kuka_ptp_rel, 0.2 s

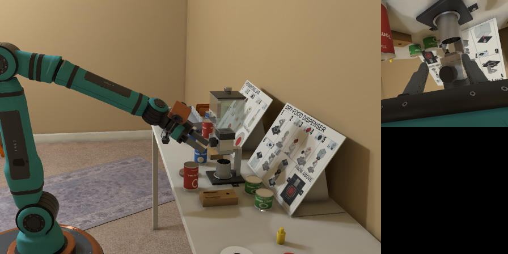R joints 25 -11 125 -67 21 78, 601 -337 132, 57 -64 -51, 74 67 0, 63. Camera -195 -1412 644, 54 78 -31, 83 -56 3

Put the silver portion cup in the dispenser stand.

PTP_REL {A1 1.51, A2 -3.58, A3 0.68, A4 12.40, A5 -0.21, A6 -14.33}
